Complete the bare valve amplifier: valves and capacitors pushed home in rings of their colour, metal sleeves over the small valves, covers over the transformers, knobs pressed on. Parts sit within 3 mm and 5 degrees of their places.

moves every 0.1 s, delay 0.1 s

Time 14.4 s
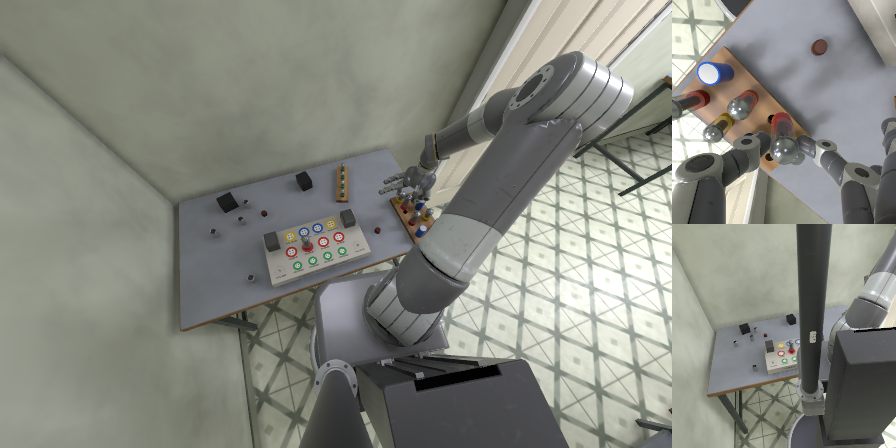C561 R573694390496600503411495544027t500474676i530611668m500524678r470611668e576551325

R450477477i500492505r500492505
R448480477i500492505r500492505e474478483
R448483476i500493504r500492504
R448485475
R447487475r500495502
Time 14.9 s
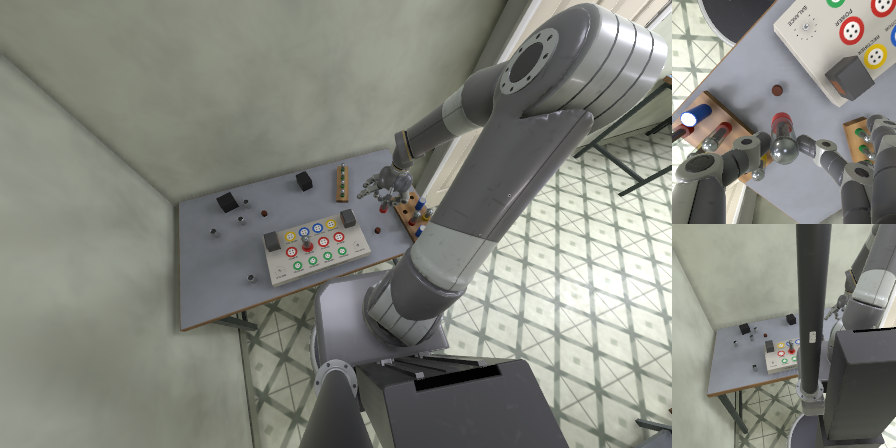C561 R545682377496600503411496545027t500474676i530600675m500524678r470599674e559537314

R446488476
R447491476
R447496475
R448505476
R451516478
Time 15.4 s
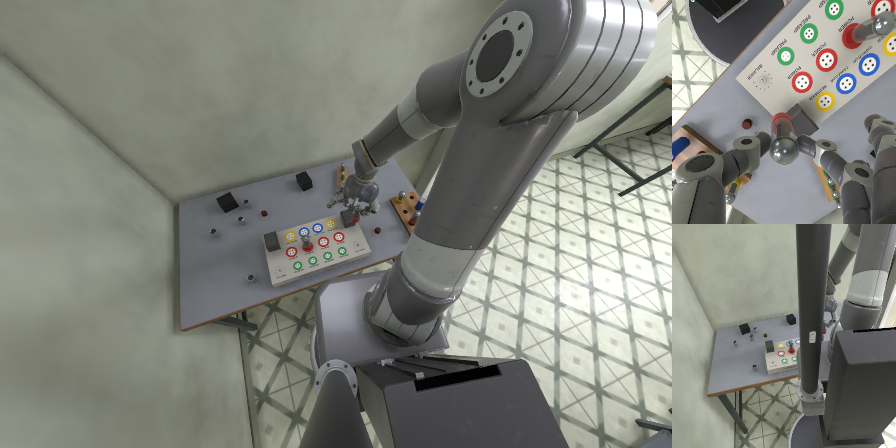C561 R515678363496600503411496545027t500474676i530599675m500524678r470596676e544530307

R465531484
R480540491
R492536496
R498525499
R500512499
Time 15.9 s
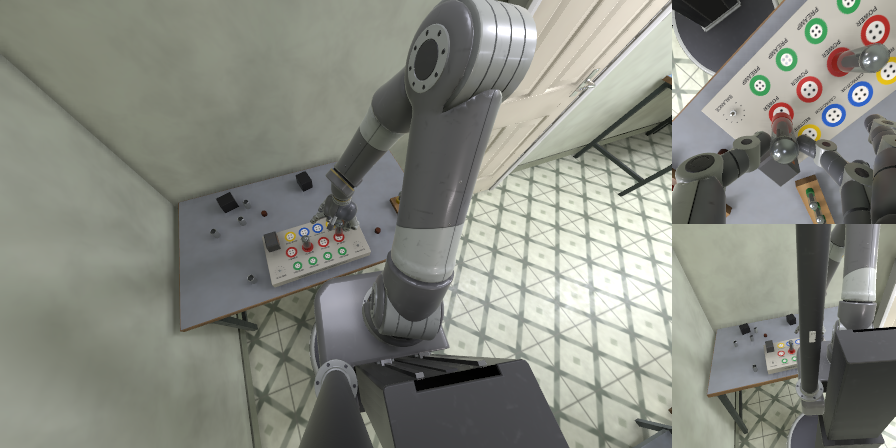C561 R501693357496600502411496545027t500474676i530599675m500524678r470596676e534536321

R501504500
hold
hold
Rt500510497m500484495r500501500
R500501500t500520492i500502498m500470487r500505498
R501503500t500530486i500501499m500456476r500504498
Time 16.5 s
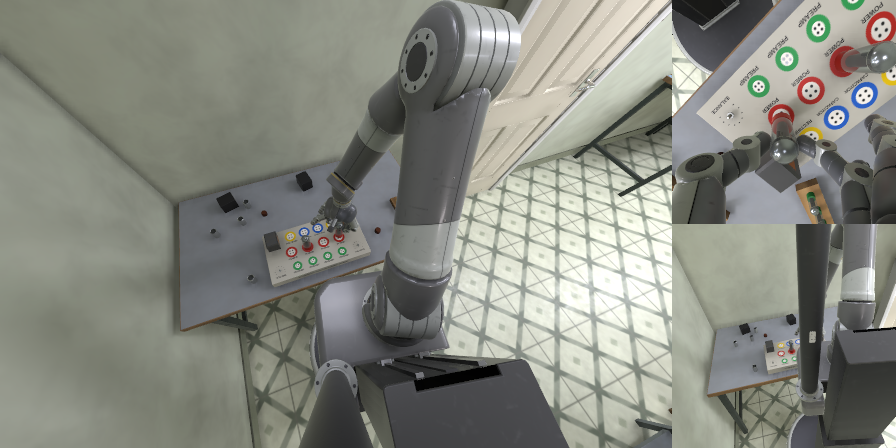C561 R501697357496600502411495544027t500474676i530599675m500524678r470596676e532538324

R501505500t500531486i500499500m500456476r500500499
R500505500t500531486i500497501m500455476r500497501
R500505500i500496502
R500505500m500455475r500498502
R500505500
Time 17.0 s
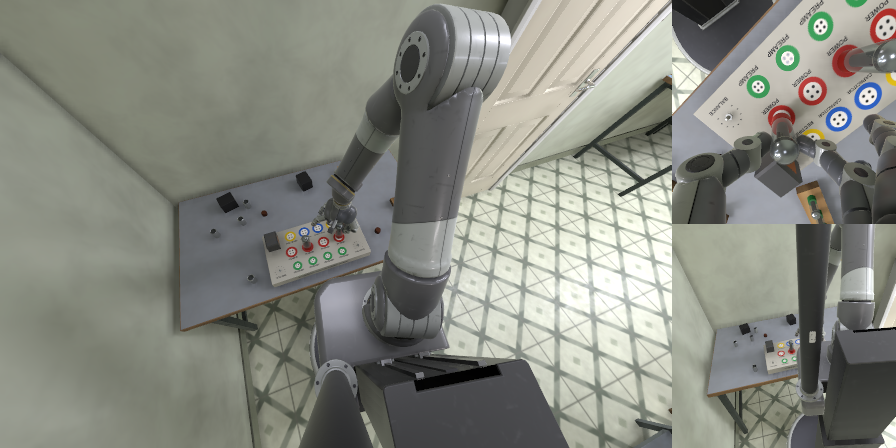C561 R502699357496600502411495544024t500475675i530597675m500523677r470597675e531540327

R500505500
R501507499
R501508500
R500507500
R500509499
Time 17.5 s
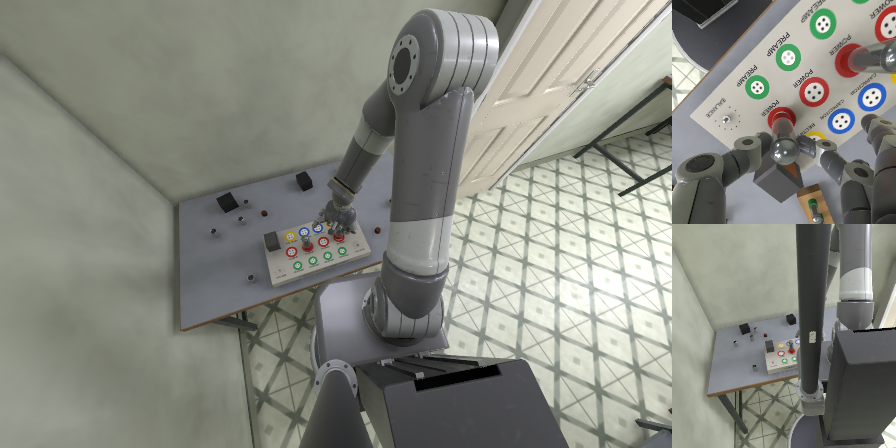C561 R502702357496600502410495544024t500475675i530595676m500523677r470596676e530541329

R500509499
R501508500
hold
hold
R500505500500500499500
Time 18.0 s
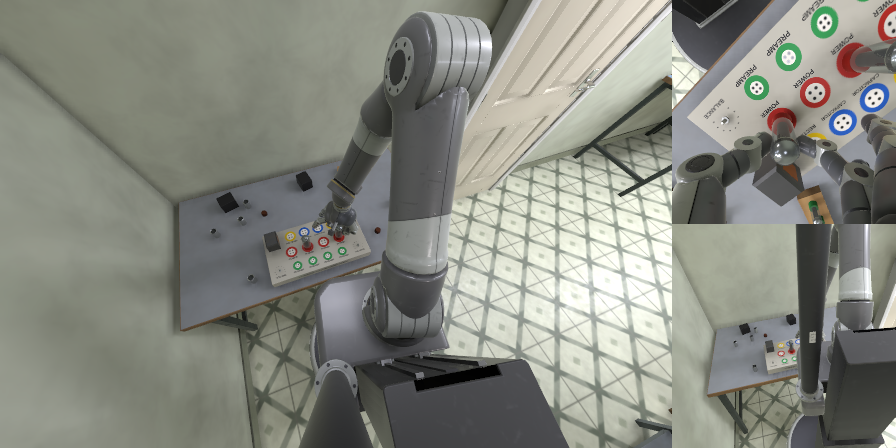C561 R502703357496600502410495544024t500476675i530595676m500523677r470596676e529542330

hold
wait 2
R500503500t500515495m500475491
R500502500t500499500m500499500
R500501500t500499500m500501500
R501498500t500498500m500502500
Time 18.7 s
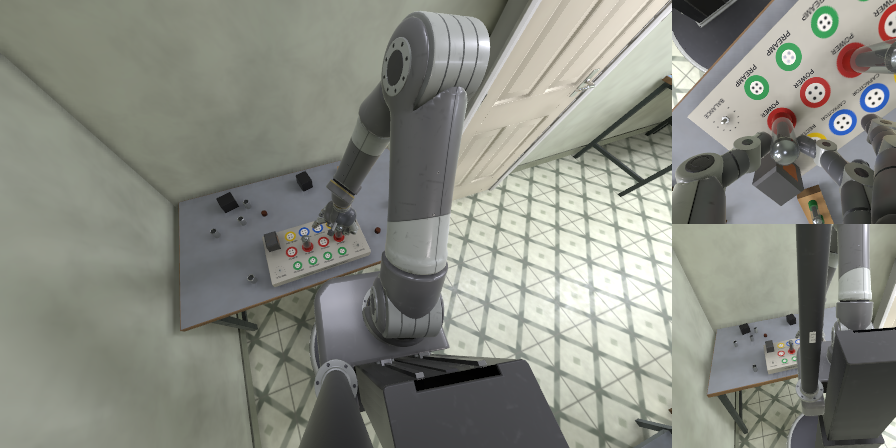C561 R501703357496600503410495544025t500475675i530595676m500523677r470596676e528541329

R501486500t500497500m500503500
R505474501t500492500i500508496m500508500r500508496
R523468506500501500500t500489500i500517491m500509500r500516491e526482472
R543470511499502500500t500492500i500520489r500517490e526483470
R556482515499503501500i500516489r500515490e527490479
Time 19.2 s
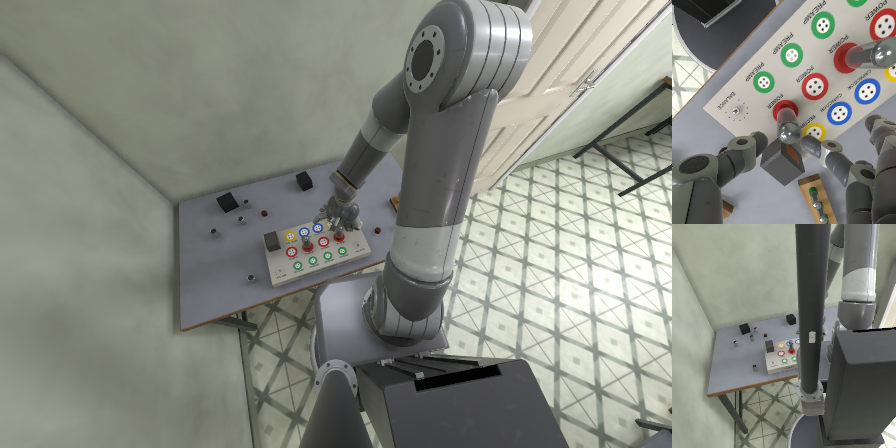C561 R506693358497600503411496545041t500467675i530602673m500532678r470602673e535536321

R561494516500503501500i500512491r500513491e531499492
R564502516500503500500i500510492r500511491
R565506516499503499500t500499501i500507494r500508493
R564508517500503499500
R563509516500503499500r500505496
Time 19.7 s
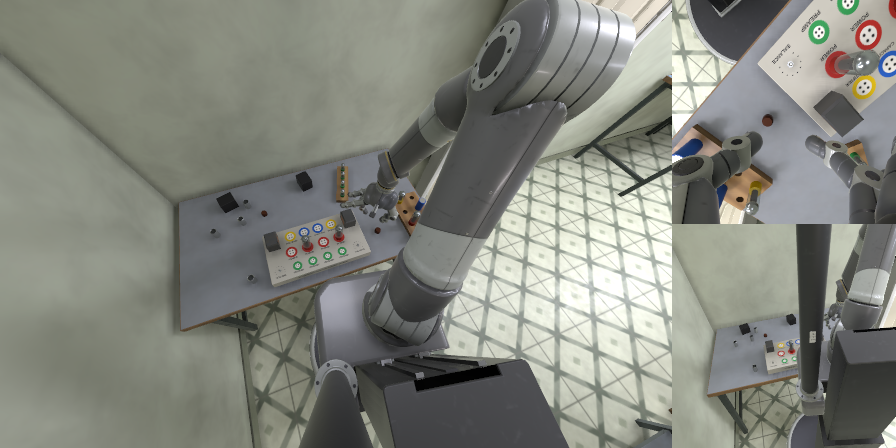C561 R539689366496600502413495549049t500463675i530623658m500535678r470621661e552535315

R562509516500503500500i500504496
R562509516500503500500
R560511515500503499500i500505496r500501499
R555512514501503499500i500505496
R540513510501502499500i500503497
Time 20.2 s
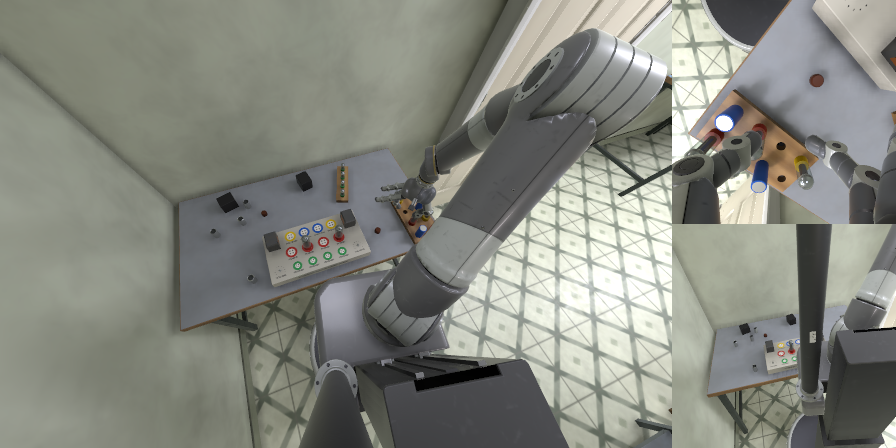C561 R574695375495600502416495554050t500462676i530622659m500535678r470625657e571544318

R524512506
R510507503500501499500
R502502501
hold
hold
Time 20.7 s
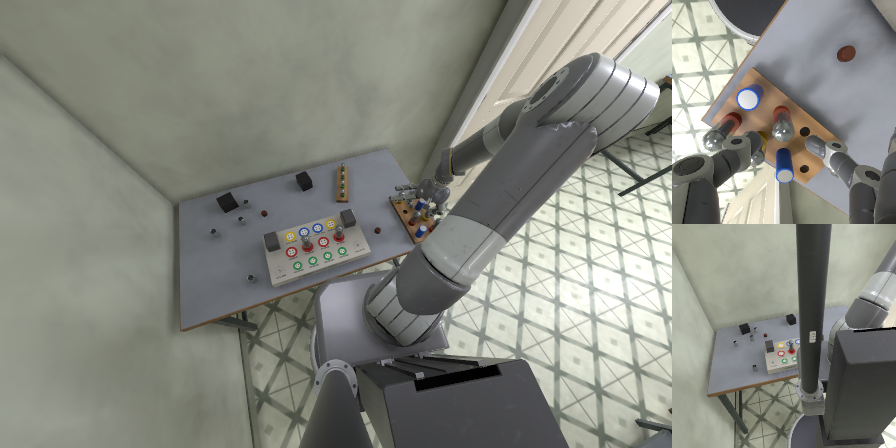C561 R587700378496600502417495556050t500462676i530622659m500535678r470625657e578550320

R499508500t500505500i500503497m500496501
R499517500
R499521501t500505500m500495500
R500520500t500506500i500503497m500494500
R500514500t500505500m500494500
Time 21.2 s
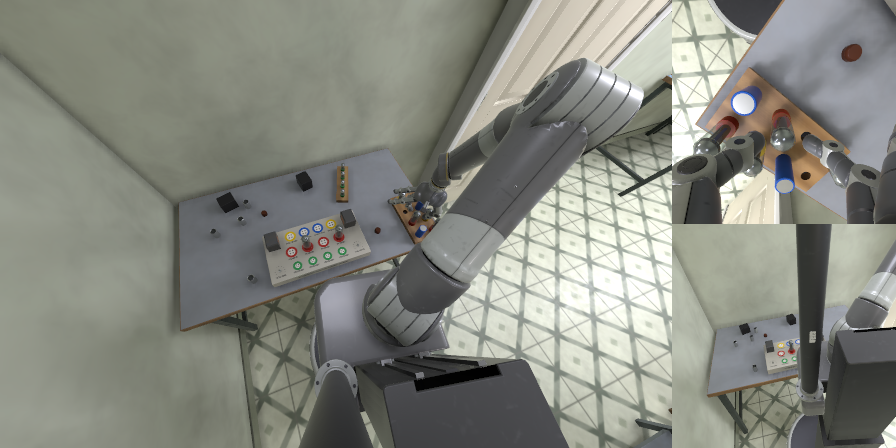C561 R586706378496600502417495556042t500466676i530622660m500532679r470625657e579553324

R500509500t500505500m500495500
Rt500505500m500494500
Rt500505500m500494500
Rt500505500m500494500
Rt500502499m500497499
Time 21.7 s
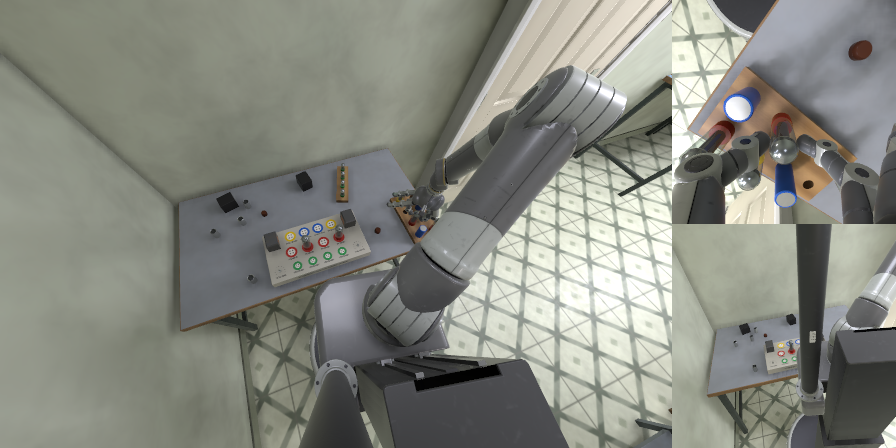C561 R586711378496600503417495556029t500472676i530621660m500525678r470625657e580556326

Rt500505498i500502498m500492497r500497503
R500498500t500507497i500497502m500488495r500493506
R500488500t500508497i500493505m500488495r500493506
R497477499t500509498i500493506m500487496r500492506
R484467495i500496503r500492506
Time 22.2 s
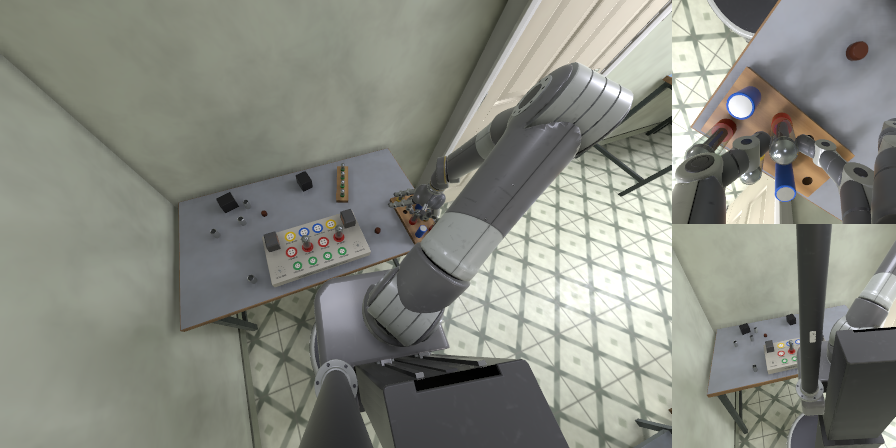C561 R586708378496600503417495556026t500473676i530615666m500523678r470619662e580555325

R468463491i500498501r500492506
R456466489i500498501r500492505
R448473487i500497502r500492505
R446478485t500508497i500495503r500493505
R445480485i500495503r500492505
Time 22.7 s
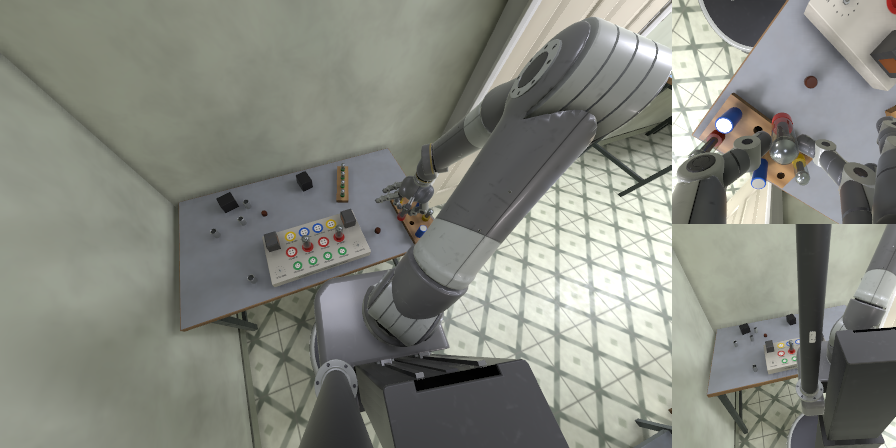C561 R568691373497600503417496556026t500474676i530609670m500523678r470607670e566540316

R445480485r500495503
R445481485i500497502r500501499
R445481485i500497501r500501499
R445481485r500499500
R445481485
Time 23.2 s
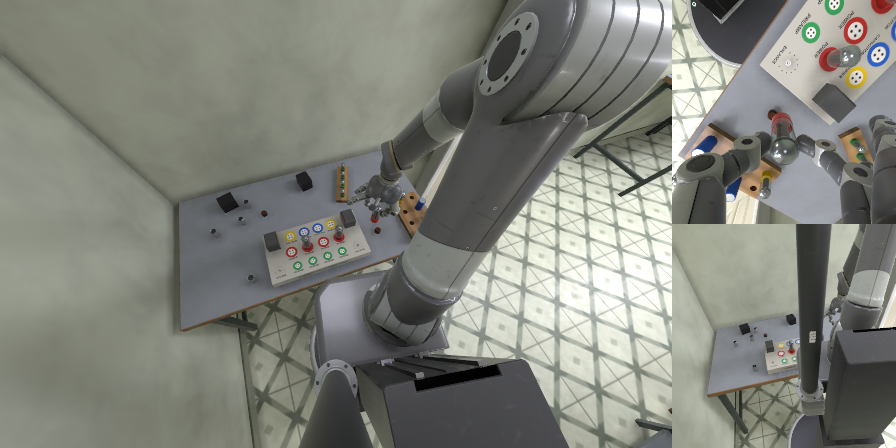C561 R534678364497600503417496556026t500474676i530602674m500523678r470603673e547530306

R445482486i500496502r500497502
R444483485i500495502r500496502
R444484485
R443490485i500496501r500499500
R444501486i500498501r500499500
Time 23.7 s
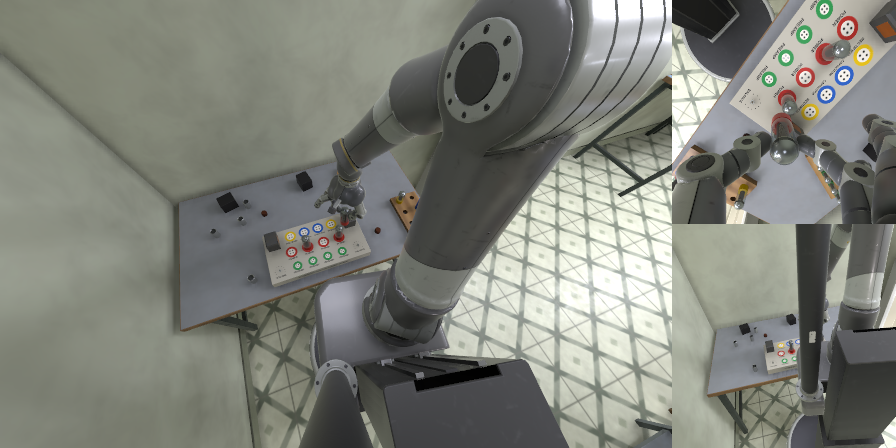C561 R503669356497600503417496556026t500474676i530596676m500523678r470597676e533525296

R456522489
R469540493r500497501
R484550497500499501500
R495550499
R500540500e486520534
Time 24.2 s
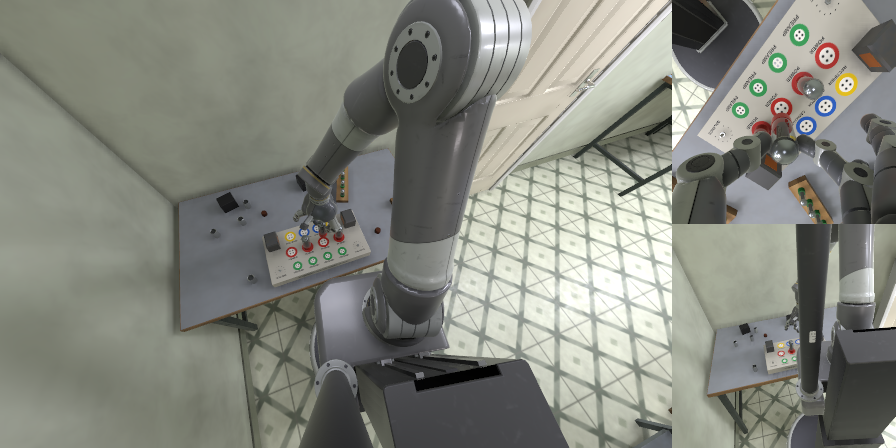C561 R485684352497600502417496556026t500474676i530595676m500523678r470595676e526532313

R502527500
R502513501
R501503500
hold
hold
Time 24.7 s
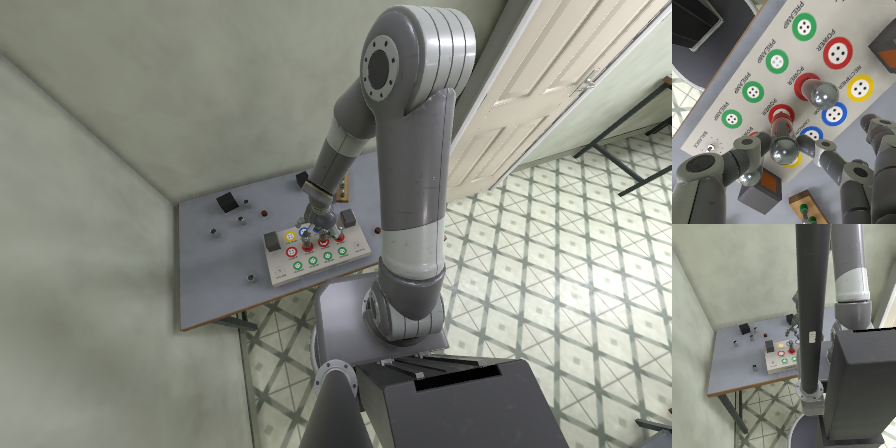C561 R485697352496600502417496555026t500474676i530595676m500523678r470595676e521538323

Rt500510497i500502499m500482494r500502499
R500502500500501501500t500520492i500506497m500468486r500506497
R500504500501501501500t500530486i500505498m500454474r500505498
R501505500t500531486i500501499m500454474r500501499
R500505499t500531486i500498501r500497501
R500505500i500496501m500454474r500496502
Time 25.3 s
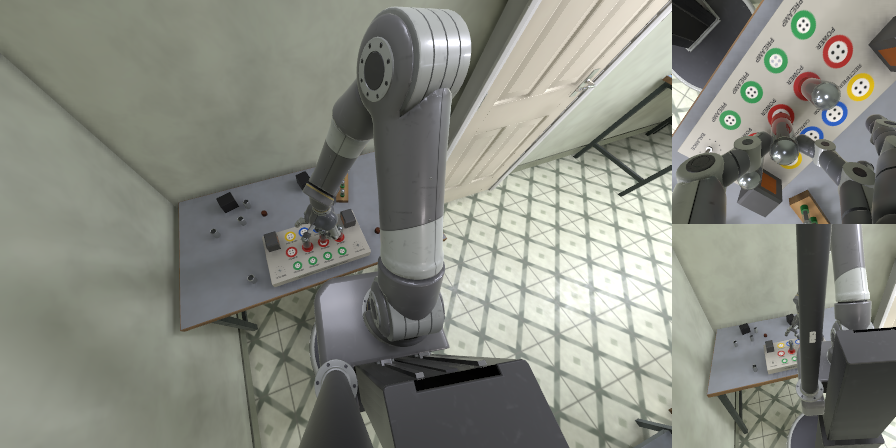C561 R485698352495600504417494556024t500475675i530599674m500522678r470599674e519539324

R500505500i500498501
R500505500
R500506500
R501507500
R501508500
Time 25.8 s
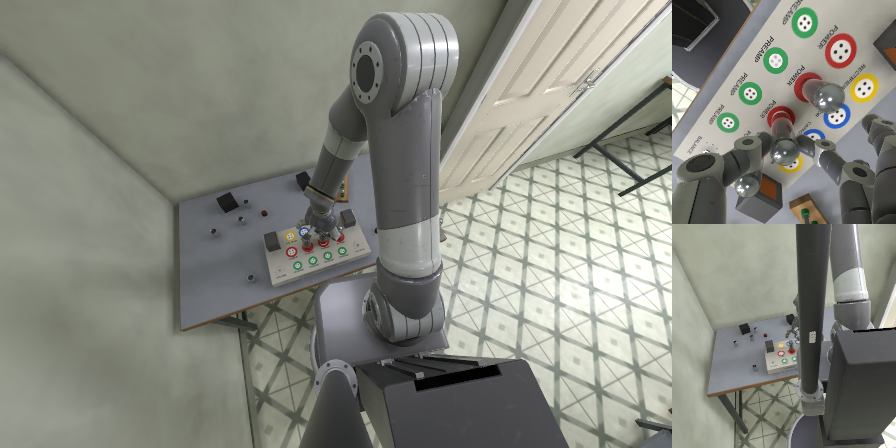C561 R485700352496600504417494556024t500475675i530596676m500523678r470596676e517540326

R500508500
R500509500
R500510500
hold
hold
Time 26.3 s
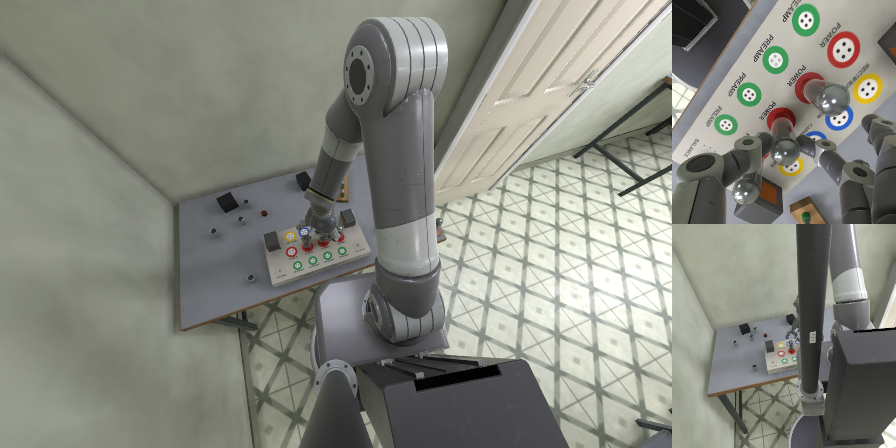C561 R485703352495600504418494556024t500476675i530596676m500523678r470596676e515542328

R500504500t500527488i500499501m500457478r500499500
R500502501t500513496i500499500m500479493
R500501500t500499500i500500499m500500501r500501500
R501498500t500498500i500501500m500501500r500501500
R501488500t500498500i500501500m500502500
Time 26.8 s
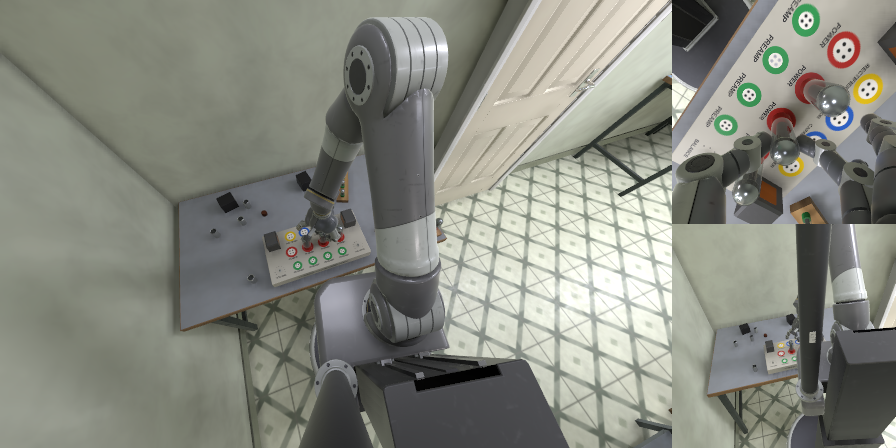C561 R485703352495600504418494556025t500475675i530594676m500524678r470595676e516541327

R504476501500501500500t500497499m500503499
R519468503500505500500t500490500i500510495m500510499r500511494
R537468505499510500500t500490500i500517490m500511499r500517490e533480471
R551478507499514501500t500492501i500520487m500508500r500522486e531484474
R558489508499516500500i500516489r500516489e528491483
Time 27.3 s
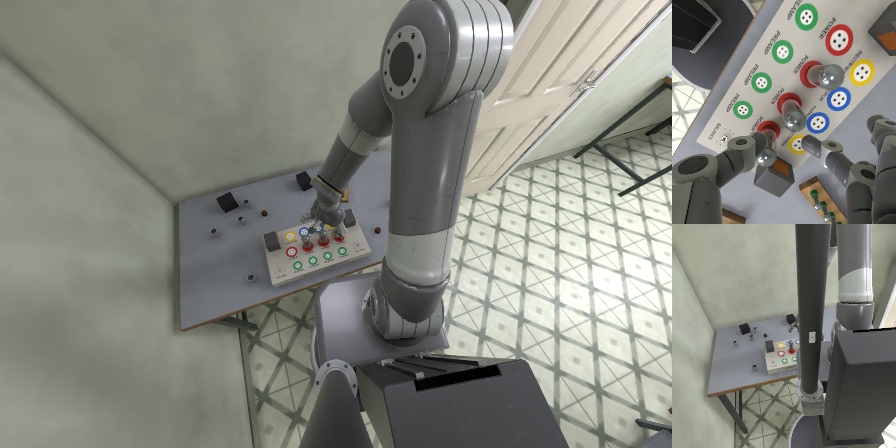C561 R493690353496600504422494562042t500467675i530604672m500532678r470604672e527533316

R561497510499517500500i500512491m500500501r500513490
R562502510499517500500i500508494
R562504509500517499500i500506495m500499500r500505496
R562505509500517499500
R562505509500517499500r500501499
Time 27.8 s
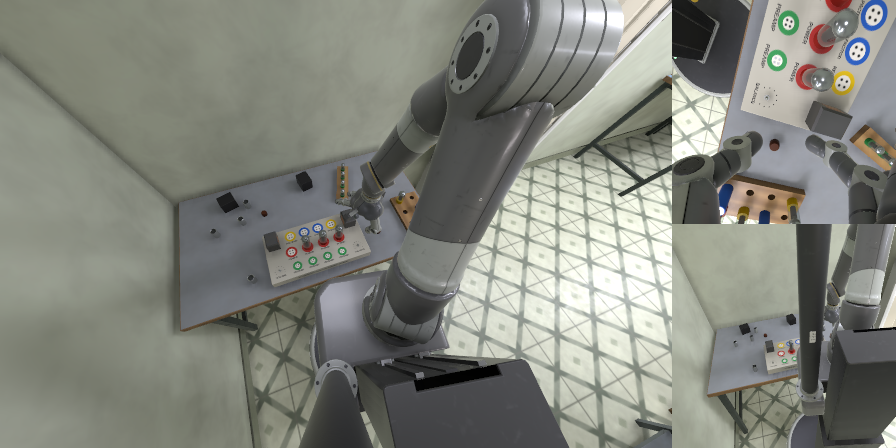C561 R527688357496600505446494584049t500463676i530623659m500535678r470623658e542531311

R562506509500517499500
R562506509500517499500
R561506509500517499500
R561505509500517499500
R561506509500517499500
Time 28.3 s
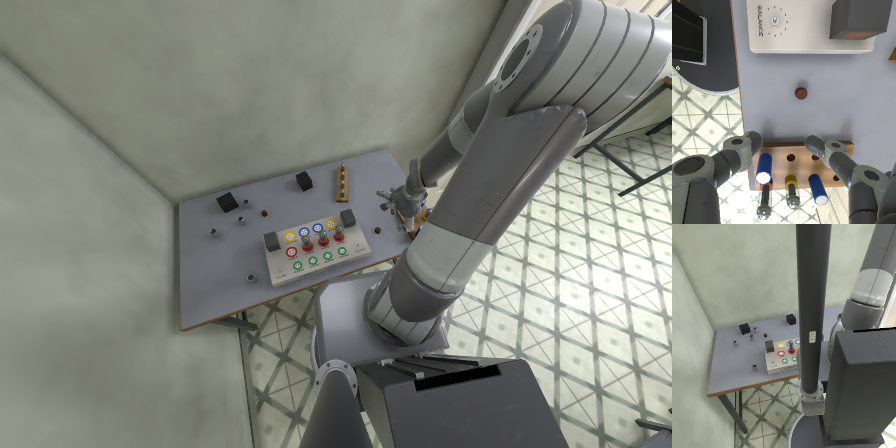C561 R562692362498600505476494597048t500463676i530624657m500535678r470624657e557535312

R561506509500516499500
R561507509500516499500
R559508509500516499500
R554509508500515499500
R539510506500511499500
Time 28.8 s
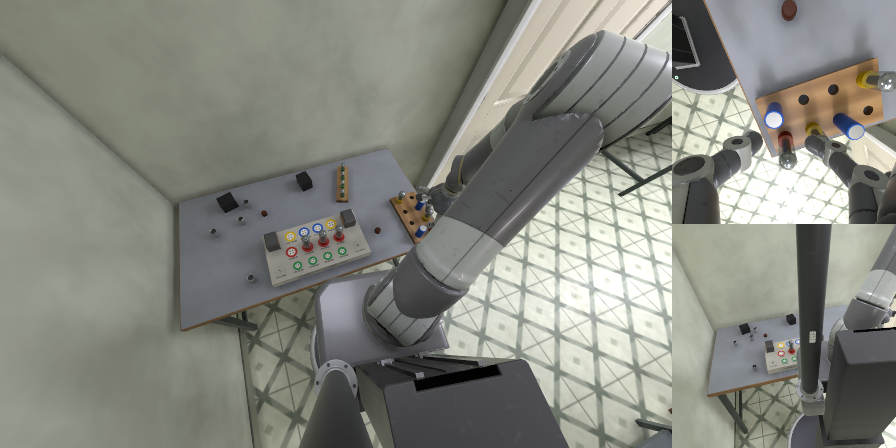C561 R596695367500600505508495600048t500463676i530624657m500535678r470624657e572543315

R524511503500507499500
R510507502
hold
R500500500
hold
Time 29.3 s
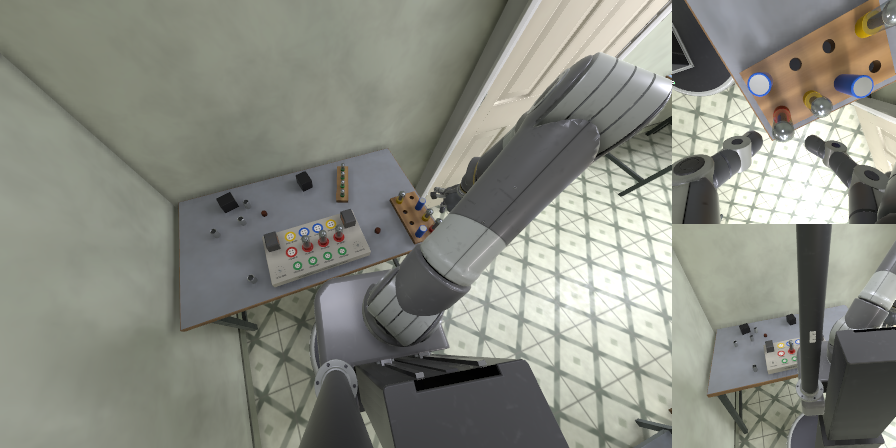C561 R608700368501600504520496598048t500463676i530624657m500535678r470624657e578549318

Rt500503500m500497500
R500507501t500505500m500495500
R500515501
R500520501t500505500m500495500
R499521500t500505500m500495500
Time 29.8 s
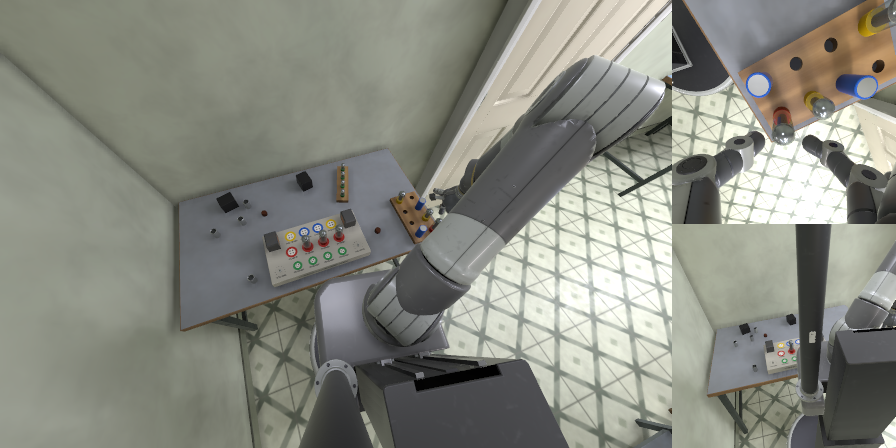C561 R608703369501600504520496598041t500467676i530624657m500531678r470624657e580551320

R499516500t500505500m500495500
R500510500t500505500m500495500
Rt500504500m500495500
Rt500504500m500495500
Rt500501500m500498500
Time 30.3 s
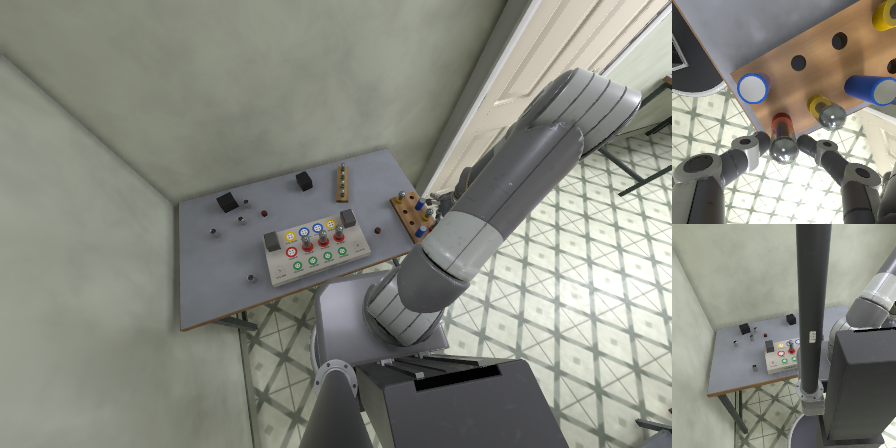C561 R608710369501600504520496598029t500472676i530624657m500525678r470624657e582555324

Rt500504499i500497503m500494498r500497503
Rt500506498i500493506m500489496r500493506
R500499500t500507498m500488496r500493506
R500489500t500509497i500492506m500488496r500492506
R499475500i500492506r500492506
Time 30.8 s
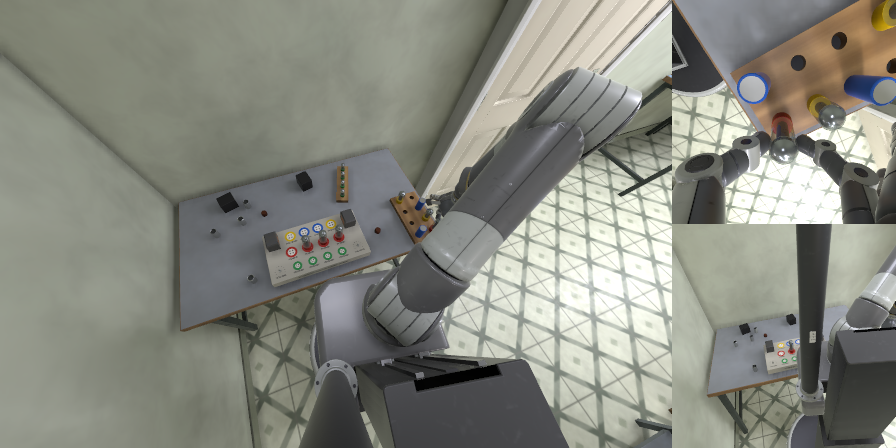C561 R608710369501600504520496598027t500473676i530618662m500523678r470618662e582555324

R497458499i500492506r500492506
R492446499i500492505r500492505e480468470
R481444498t500508498i500492505r500492505e473467469
R468449497i500492505r500492505
R455459496i500492505r500492505
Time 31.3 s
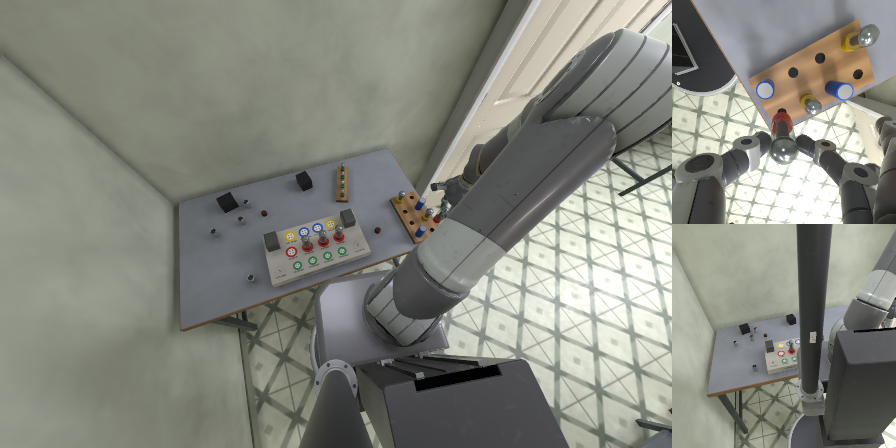C561 R604687368502600505520495598026t500474676i530608670m500523678r470607670e572541311

R446468495i500492504r500493504
R441478494
R439485494
R437491493i500496501r500498501
R437494493
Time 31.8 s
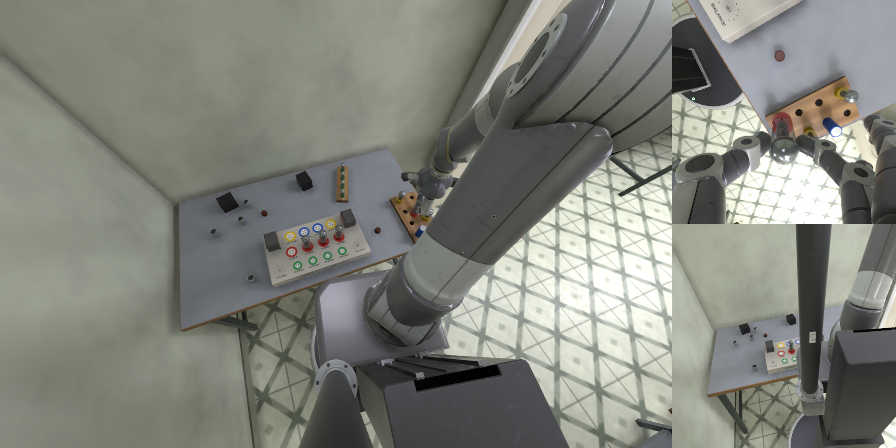C561 R571670365502600505520495598026t500474676i530597675m500523678r470599675e551528300

R437496492
R438496491
R438495490
R438495489
R437496489
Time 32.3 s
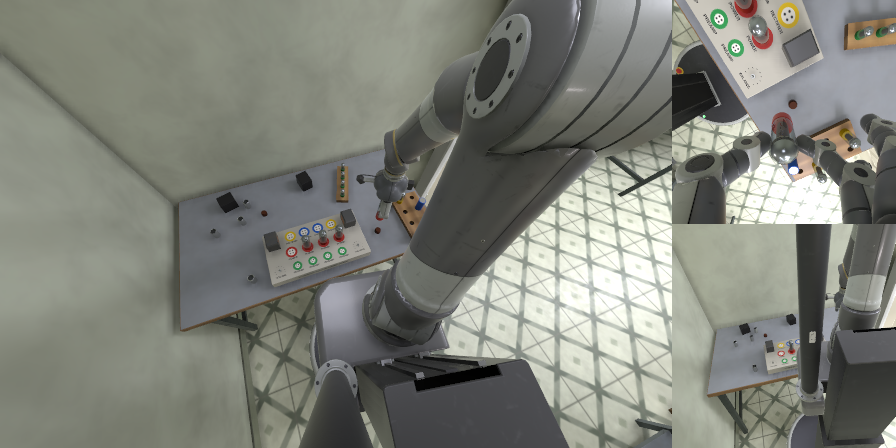C561 R540668361502600505520495598026t500474676i530594676m500523678r470598675e537525292

R438496489
R439496487
R438496486
R438496485
R439496485
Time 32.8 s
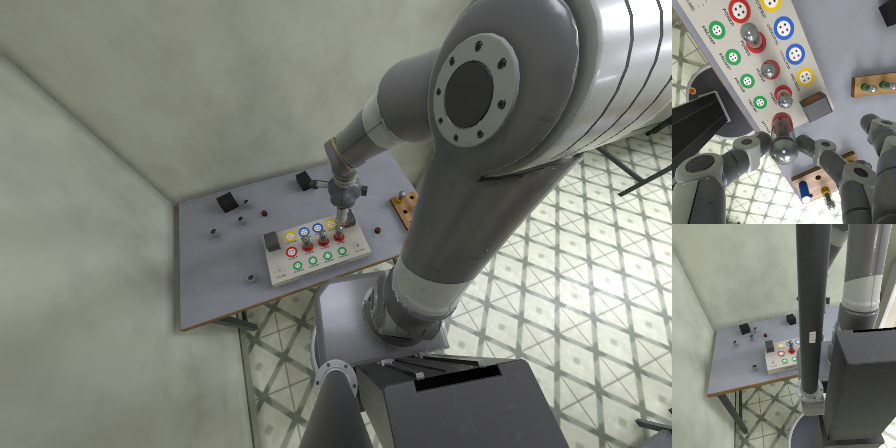C561 R502665354502600505520495598026t500474676i530594676m500523678r470598675e529524289

R439497485
R439501484e490505519
R440508484
R442515485
R448528486
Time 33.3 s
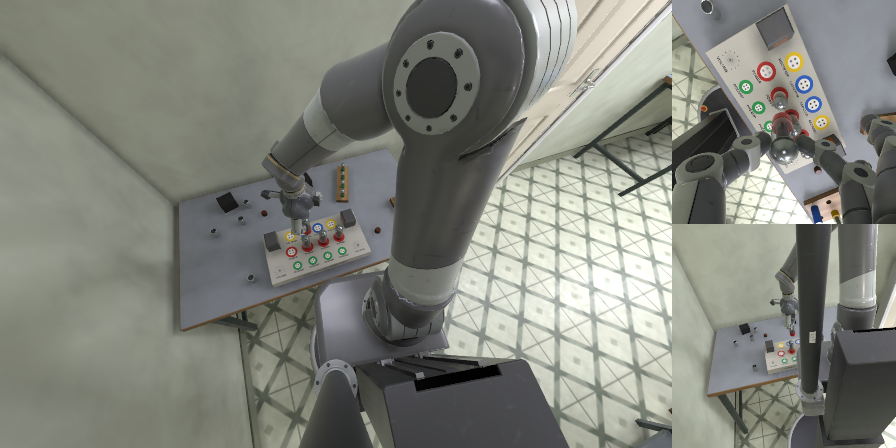C561 R468667345502600505520495598026t500474676i530594676m500523678r470598675e522526298

R458540488
R473549492
R488552496
R497543499
R501530500
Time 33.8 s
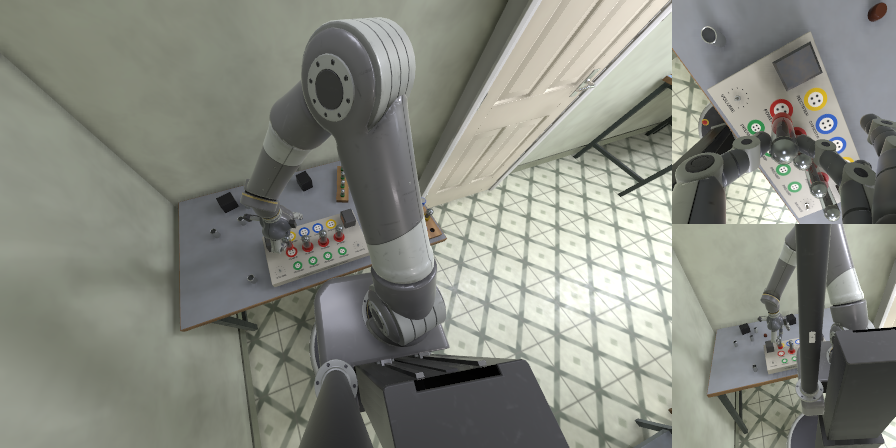C561 R452691340502600504520496598026t500474676i530594676m500523678r470598675e504539318

R502515501
hold
hold
hold
hold
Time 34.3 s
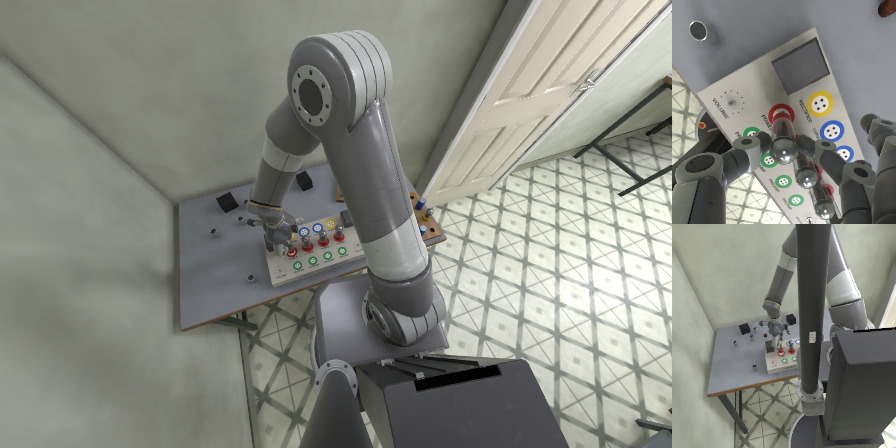C561 R452696340501600504520496598026t500474676i530594676m500523678r470598675e499543321

R500500500
R500501500t500515495i500505498m500479492r500502499
R500503500t500525490i500506498m500464483r500503498
R500504500500500501500t500531485i500504499m500455475r500501499
R500505500i500499501
R501505500t500531486i500496502m500454475r500497501
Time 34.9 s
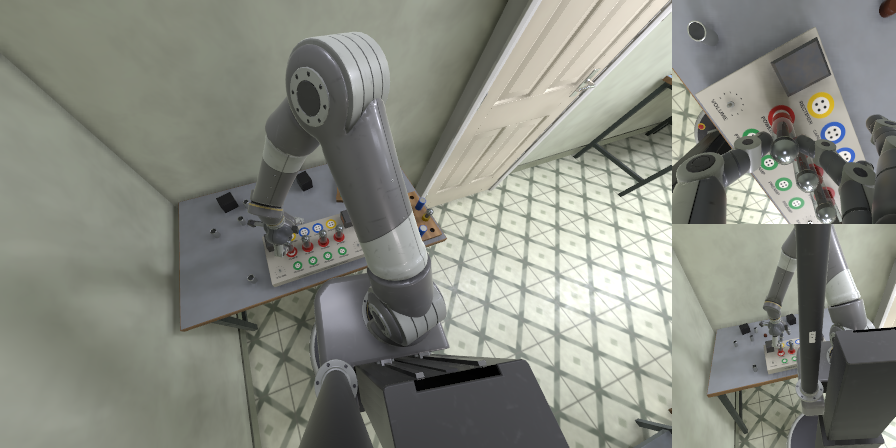C561 R452698340500600504520496598024t500475675i530600674m500523678r470599674e499543322

R500505500t500530486r500496501
R500505500i500497501r500497501
R500505500
R500506500
R500507500
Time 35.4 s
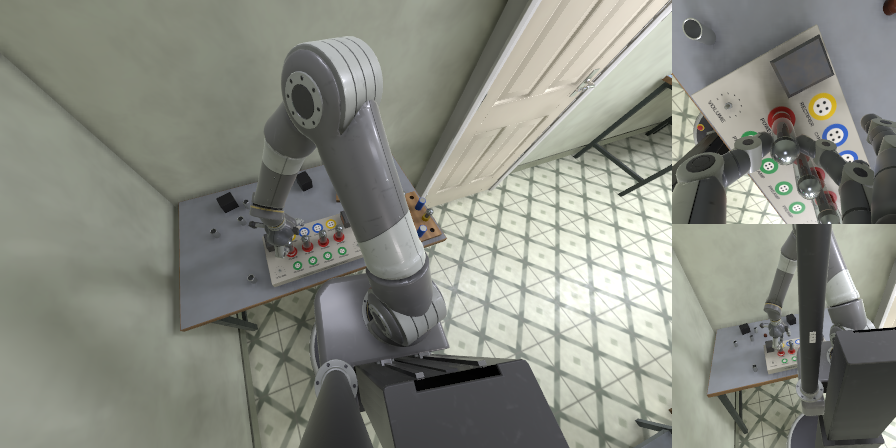C561 R451700341500600505520496598024t500476675i530595676m500523678r470595676e497545323

R501508500
R501509500
R501510500
R501510500
hold
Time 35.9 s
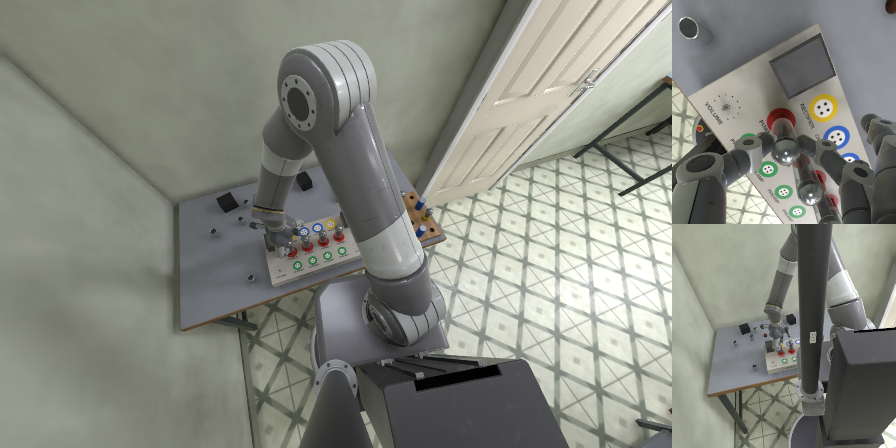C561 R451702341500600505520495598024t500476674i530595676m500523678r470595676e495546324

hold
R501504500t500526489m500457478r500499501
R500503500t500512496m500479493
R500502500t500499500m500500501r500500499
R501499500t500499500m500501500r500500499
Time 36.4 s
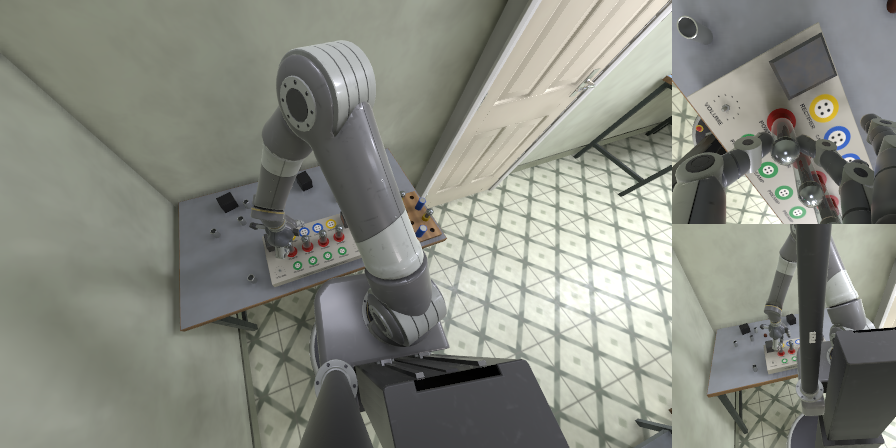C561 R451702341500600505520495598025t500475675i530595676m500524678r470595676e495546323

R501489500t500498500m500503500e511495501
R502477501t500497499m500503499r500501500e520488496
R512464506t500490500i500511494m500510499r500510496
R523459512499499500500t500488500i500519489m500509500r500520489
R537468520t500492501i500520488
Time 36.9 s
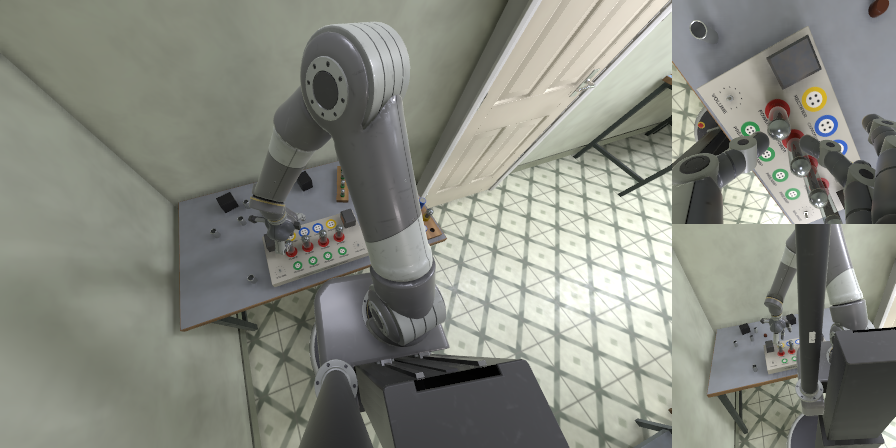C561 R455690342500600505520495598038t500469675i530599674m500531678r470600674e504540320

R548483527499499499500i500518488r500516489
R553495530499498499500i500513491r500512491
R553501530i500509493r500509493
R553505529500499500500r500506495
R553507529
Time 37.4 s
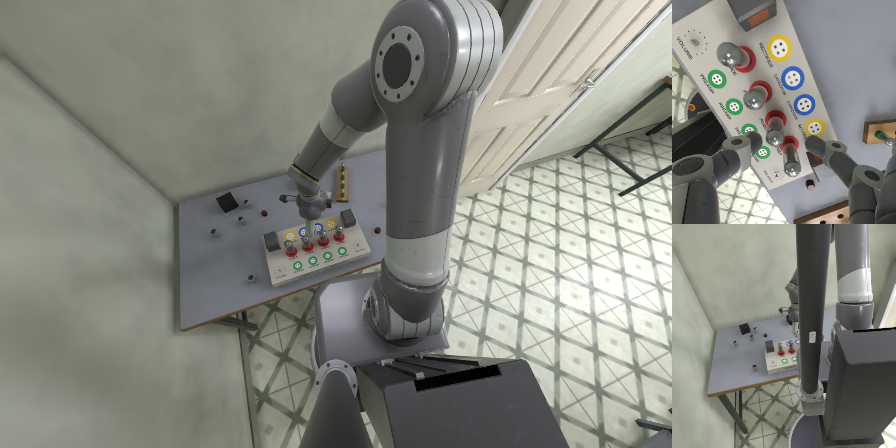C561 R482684357500600504517496599049t500463675i530623658m500535678r470622659e523534317

R552508529500499499500i500504497e527506512
R552509530500498499500r500501499e528507513
R552509530i500504496e527508512
R552509529501499500500i500501499e528509512
R552509529501498499500e529510511
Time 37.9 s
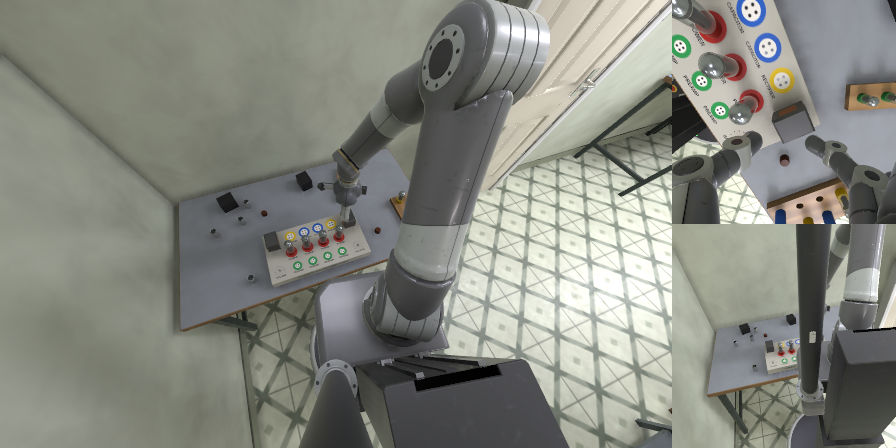C561 R508689372500600504514497599049t500463675i530625657m500535678r470624657e538537323

R553509529
R552509529501499500500
R552508529501499500500
R552508529500499499500
R552509529500498499500
